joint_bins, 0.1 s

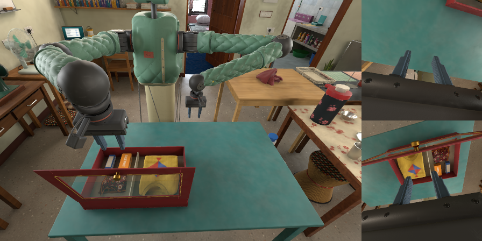R joints 97 16 -84 55 -83 106 -139, 979 -63 448, -14 1 -99, 0 -100 -1, 41. L joints 106 59 -118 136 85 -74 75, 539 237 213, 0 0 -100, 0 -100 0, 45. Torso joints 727. Base. Camera 1319 102 813, -77 6 -63, 5 100 3

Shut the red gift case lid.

128 122 127 115 127 128 121 94 128 128 128 128 128 128 128 104 128 128 128 128
